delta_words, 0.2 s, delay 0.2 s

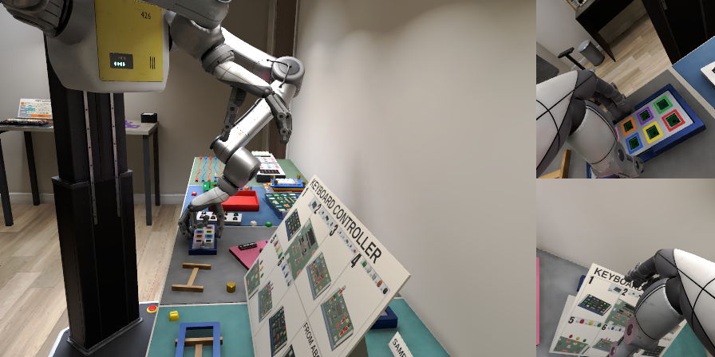R -21 125 728, 6 100 -1, 99 -6 -16, 104, tips 9 -10 133, 25 112 135, 7 113 135, -11 113 131. L -160 453 952, 0 100 -1, 99 0 16, 66, tips 12 -10 134, 26 -92 136, 7 -92 135, -11 -43 70. Base. Camera 480, 2 28 96, 100 -6 0

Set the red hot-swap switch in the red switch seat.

R right 0 L right 1 up 35 away 17 open 1t500500500i499500500m500500500r500500501 B500500500
